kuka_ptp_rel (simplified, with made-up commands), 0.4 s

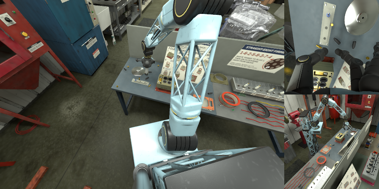R joints 12 27 14 111 -12 40 30, 680 -10 955, 5 -2 -100, 94 -35 5, 20, tips 0 -23 176, 30 124 157, 0 20 178, -30 125 157. Torso joints 475. Base. Camera 9 188 1613, 54 -12 -83, -22 -98 0

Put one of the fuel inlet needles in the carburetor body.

PTP_REL {A1 -1.74, A2 3.28, A3 3.28, A4 -2.36, A5 -3.05, A6 -0.45, A7 -8.16}
GRIP(20.8)
